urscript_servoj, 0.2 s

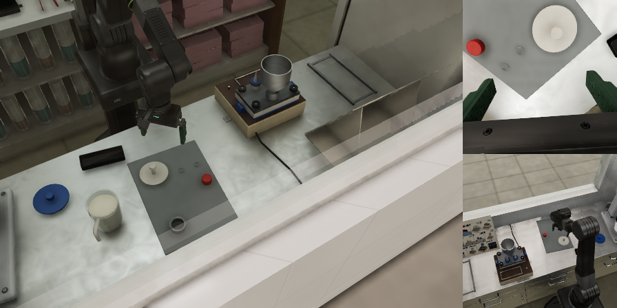R joints -3 33 88 0 60 48, 539 -42 170, 0 0 -100, -71 -71 0, 110. Torso joints 491. Base. Camera 1285 -296 1099, -50 34 -80, 52 85 3
servoj([-0.0484, 0.5722, 1.5309, 0.0025, 1.0394, 0.8343])
rq_move(0)
set_torso([0.491])
set_base([0.000, 0.000, 0.0000])

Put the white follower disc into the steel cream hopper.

servoj([0.0331, 0.6403, 1.5397, -0.0056, 0.9597, 0.7580])
set_base([0.000, 0.000, -0.0003])
